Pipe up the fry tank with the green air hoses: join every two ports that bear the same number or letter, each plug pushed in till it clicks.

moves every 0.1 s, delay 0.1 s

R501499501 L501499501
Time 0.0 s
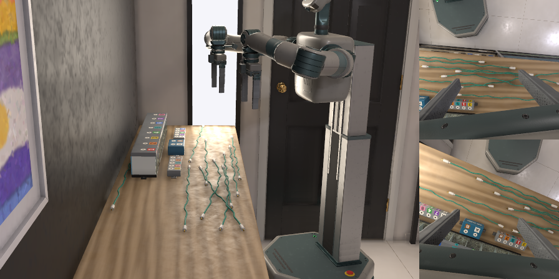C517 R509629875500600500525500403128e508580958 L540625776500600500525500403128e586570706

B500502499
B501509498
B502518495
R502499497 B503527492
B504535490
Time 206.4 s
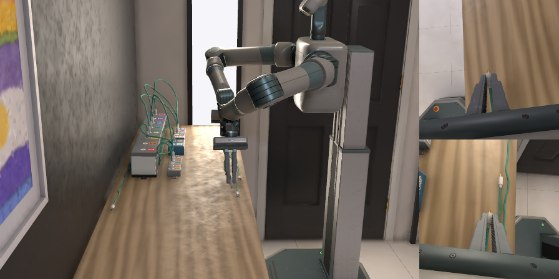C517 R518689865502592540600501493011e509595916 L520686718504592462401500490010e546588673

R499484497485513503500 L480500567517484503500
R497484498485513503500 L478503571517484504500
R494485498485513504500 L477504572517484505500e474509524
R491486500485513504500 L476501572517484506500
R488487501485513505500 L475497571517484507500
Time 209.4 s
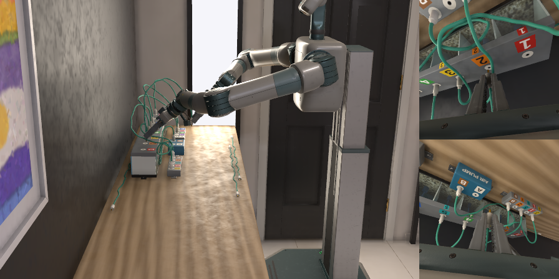C517 R478667871437571468545500411011e554604969 L428673824432570523467500405010e509611732

R501499499
hold
hold
hold
hold
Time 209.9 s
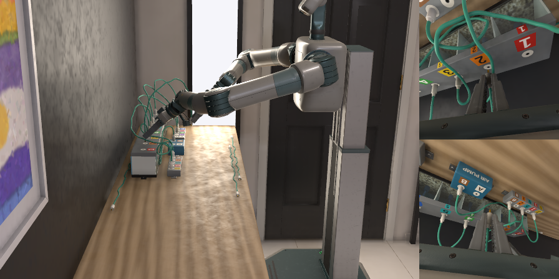C517 R477667871436570469544500410011e554605969 L426673824432570523467500406010e509611733

R501499497 L501498498
L501498497
hold
hold
hold
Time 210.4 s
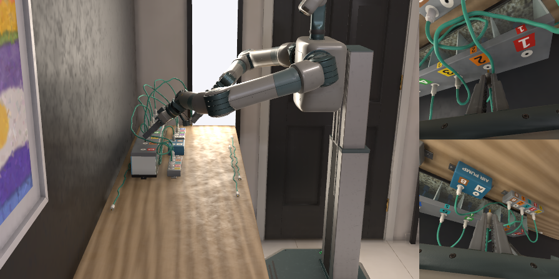C517 R477667870436570469544500410011e553605968 L426673824432570523467500406010e509611732

hold
hold
hold
L502501499
L502504499
L502506499
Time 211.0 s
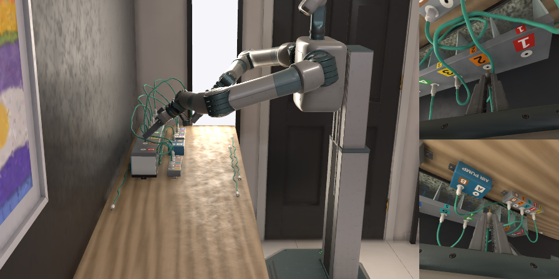C517 R477667870436570469544500410011e553605968 L427673823432570523467500406010e509611732

L501506499
L501506499
L501506499
L502505498
L501505498500500499500
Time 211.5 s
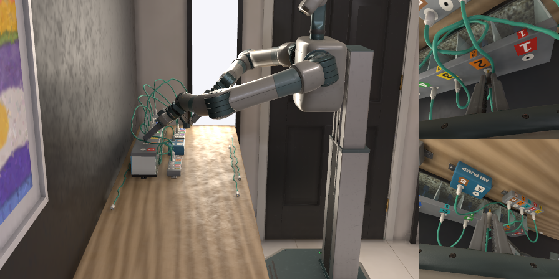C517 R477667870436570469544500410011e553605968 L427675824432569524467500406010e510613732

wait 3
L501504499499500499500
L501505498
L502509498499500498500
L502513497
L503517497499499497500
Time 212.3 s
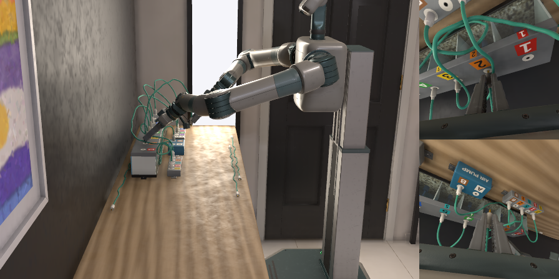C517 R477667870436570469544500410011e553605968 L427675824432569524467500406010e510613732

L503521496498499496500
L503523496498499495500
L503527495497499493500
L504531494e499504508
L504534493497499492500
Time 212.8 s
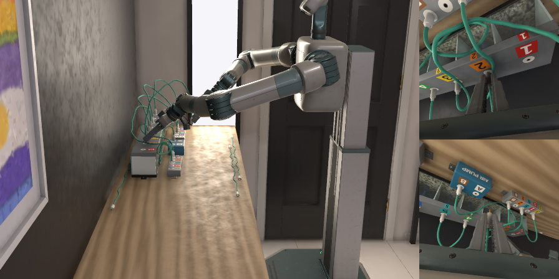C517 R478667870435570469544500410011e553605968 L427676823431569523467500405010e510615733

L504535493497499492500
L504530494
L503523495498500495500
L503515497499500497500
L502507498499500498500
